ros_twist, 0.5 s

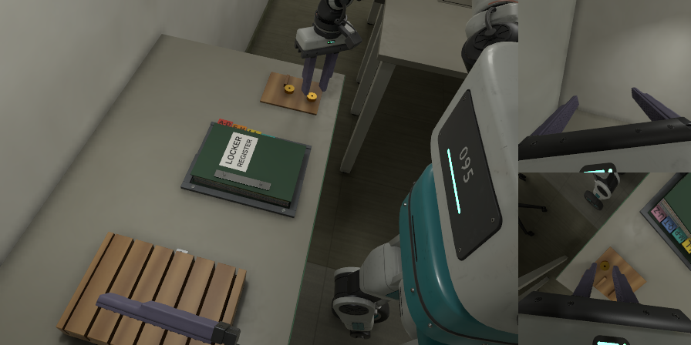R 303 -460 51, 0 0 -100, 88 47 0, 38. L 523 277 297, 99 -16 -4, -12 -89 44, 128. Base. Camera 379 325 735, 3 -59 -81, -99 -14 6

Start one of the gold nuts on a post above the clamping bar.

right_twist: {linear: {x: 0.001, y: 0.000, z: -0.051}, angular: {x: 0.00, y: 0.00, z: 0.00}}
right_gripper: {position: 0.038}
left_twist: {linear: {x: 0.000, y: 0.000, z: 0.000}, angular: {x: 0.00, y: 0.00, z: 0.00}}
left_gripper: {position: 0.128}
cmd_vel: {linear: {x: 0.000, y: 0.000}, angular: {z: 0.000}}
